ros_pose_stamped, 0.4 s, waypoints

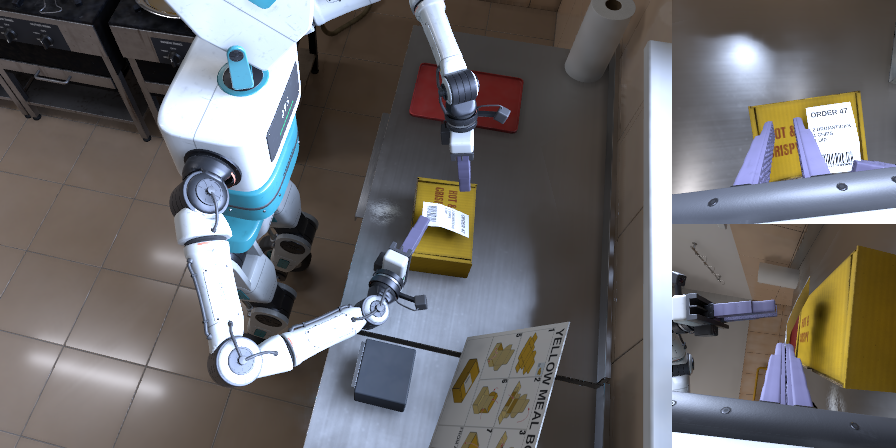R 468 -58 984, 25 96 -11, 0 -11 -99, 0. L 543 65 1004, 22 -19 -96, 9 -97 21, 27. Base. Camera 474 -759 2185, -14 47 -87, 97 25 -2
right_pose: {position: {x: 0.4682, y: -0.0583, z: 0.9836}, orientation: {x: -0.739, y: 0.086, z: -0.093, w: 0.662}}
right_gripper: {position: 0.0000}
left_pose: {position: {x: 0.5426, y: 0.0647, z: 1.0042}, orientation: {x: 0.988, y: 0.056, z: 0.107, w: 0.100}}
left_gripper: {position: 0.0274}
base: {forward: 0.0000, left: 0.0000, turn_left: 0.000}

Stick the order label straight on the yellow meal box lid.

right_pose: {position: {x: 0.4652, y: -0.0572, z: 0.9474}, orientation: {x: -0.783, y: 0.079, z: -0.105, w: 0.608}}
left_pose: {position: {x: 0.5625, y: -0.0112, z: 0.9700}, orientation: {x: 0.994, y: 0.047, z: 0.104, w: -0.003}}
left_gripper: {position: 0.0275}
base: {forward: 0.0000, left: 0.0000, turn_left: -0.001}
